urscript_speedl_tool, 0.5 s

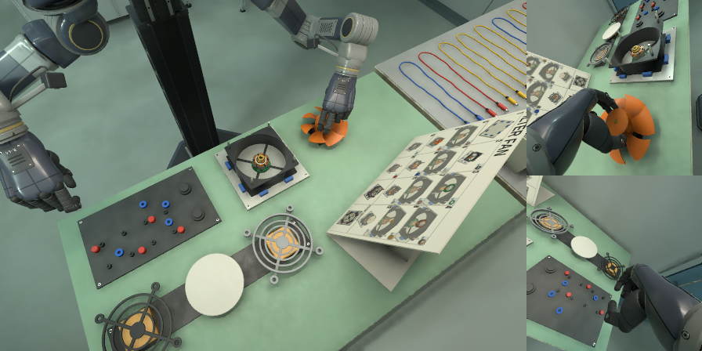R -352 474 211, 0 100 0, 51 0 -86, 10, tips 17 29 107, 17 65 108, 6 43 74, -10 40 66, -21 40 59. L 181 631 518, -1 100 0, 30 0 95, 49, tips 15 -16 124, 24 -80 125, 6 -80 125, -10 -41 61, -21 -40 55. Base. Camera 680, 0 88 47, 100 0 0

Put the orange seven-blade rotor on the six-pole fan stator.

speedl(in_tool([0.000, 0.000, 0.000, 0.00, 0.00, 0.00]), a=5) # right
rq_move(227) # right
set_thumb([0.000, 0.000, 0.000]) # right
set_index([0.000, 0.000, 0.000]) # right
set_middle([0.000, 0.000, 0.000]) # right
set_ring([0.000, 0.000, 0.000]) # right
set_little([0.000, 0.000, 0.000]) # right
speedl(in_tool([-0.001, 0.000, -0.012, 0.00, 0.00, 0.00]), a=5) # left
rq_move(162) # left
set_thumb([0.000, 0.000, 0.000]) # left
set_index([0.000, 0.000, 0.000]) # left
set_middle([0.000, 0.000, 0.000]) # left
set_ring([0.000, -0.002, -0.008]) # left
set_little([-0.001, -0.001, -0.005]) # left
set_base([0.000, 0.000, 0.000])
